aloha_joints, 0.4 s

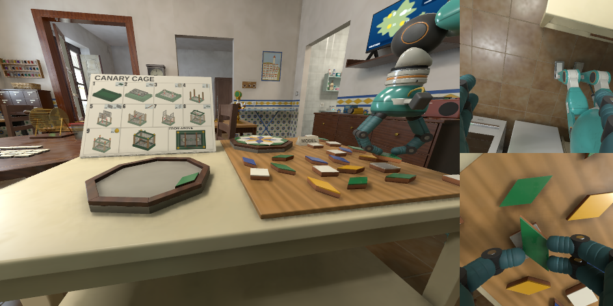R joints 98 113 -85 109 103 -71 -34, 413 -485 49, 1 1 -100, 63 78 1, 20, tips 0 -20 130, 12 18 131, -12 18 131. L joints 145 119 -77 131 -53 113 -40, 289 356 268, 0 0 -100, 0 -100 0, 126, tips 0 75 145, 12 -74 147, -12 -74 147. Torso joints 367. Base. Head -19 16. Camera 181 -30 156, 91 -31 -27, -32 -95 0
[2.535, 2.071, -1.341, 2.280, -0.921, 1.964, -0.699, 1.00, 0.000, 0.075, 0.145, 0.012, -0.074, 0.147, -0.012, -0.074, 0.147, 1.719, 1.978, -1.482, 1.906, 1.794, -1.243, -0.592, 0.16, 0.000, -0.020, 0.130, 0.012, 0.018, 0.131, -0.012, 0.018, 0.131, 0.367, 0.000, 0.000, 0.000, -0.325, 0.278]

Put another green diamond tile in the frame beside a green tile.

[2.533, 2.073, -1.343, 2.281, -0.922, 1.962, -0.701, 1.00, 0.000, 0.075, 0.145, 0.012, -0.074, 0.147, -0.012, -0.074, 0.147, 1.881, 1.791, -1.542, 2.001, 1.728, -1.287, -0.351, 0.05, 0.000, -0.014, 0.127, 0.012, 0.013, 0.129, -0.012, 0.013, 0.129, 0.367, 0.000, 0.000, 0.000, -0.323, 0.278]
